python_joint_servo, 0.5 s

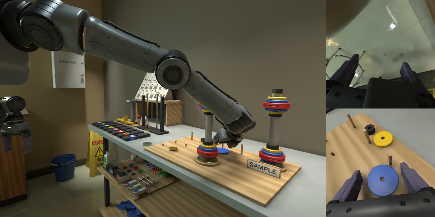R joints 46 70 -113 29 35 49 -72, 451 -756 44, 71 24 -67, 32 -95 0, 84. L joints -21 7 -18 131 -1 -109 20, 277 160 22, 0 0 -100, 0 -100 0, 94. Torso joints 485. Base. Camera -391 -611 309, 98 15 -12, 16 -99 1
right.servo_j([0.811, 1.228, -1.964, 0.509, 0.618, 0.848, -1.256])
right.gripper.move(0.084)
left.servo_j([-0.368, 0.123, -0.319, 2.290, -0.014, -1.904, 0.354])
left.gripper.move(0.094)
torso.move(0.485)
base.move(0.000, 0.000, 0.000)

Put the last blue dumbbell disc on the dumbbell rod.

right.servo_j([0.716, 1.176, -1.832, 0.421, 0.586, 0.896, -1.290])
left.servo_j([-0.368, 0.123, -0.318, 2.291, -0.013, -1.904, 0.353])
